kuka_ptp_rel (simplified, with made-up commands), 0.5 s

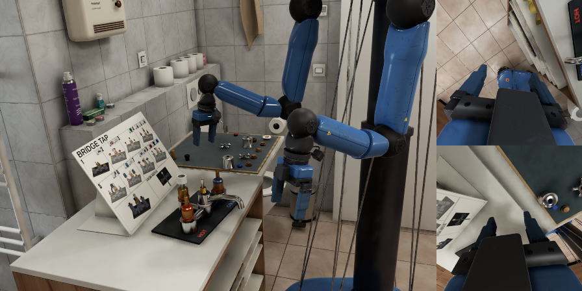R joints 21 4 114 -3 -109 56, 444 -366 1036, 12 -10 -99, -97 -21 -9, 62. L joints 0 1 117 0 -106 0, 464 215 1033, 20 0 -98, 0 -100 0, 94. Torso joints 836. Base. Camera 1003 980 1564, -39 -85 -36, -90 44 -7

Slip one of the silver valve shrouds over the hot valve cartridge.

R: PTP_REL {A1 16.40, A2 -2.02, A3 0.34, A4 -1.37, A5 -1.06, A6 -8.90}
L: PTP_REL {A1 0.02, A2 0.03, A3 -0.06, A4 0.01, A5 0.01, A6 -0.02}
